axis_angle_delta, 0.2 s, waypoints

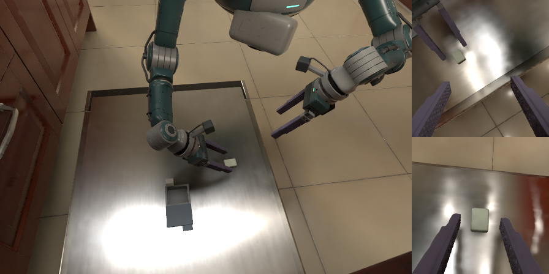R 279 -109 31, -4 73 -68, 100 2 -4, 52. L 262 24 167, -18 -44 -88, -89 46 -4, 80. Camera 661 -244 670, -59 11 -80, 14 99 4

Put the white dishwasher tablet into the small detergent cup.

right position: 0.0 0.9 -1.1; rotation: -0.34 -0.93 0.11 0.3; gripper: 3.7
left position: 0.0 0.0 0.0
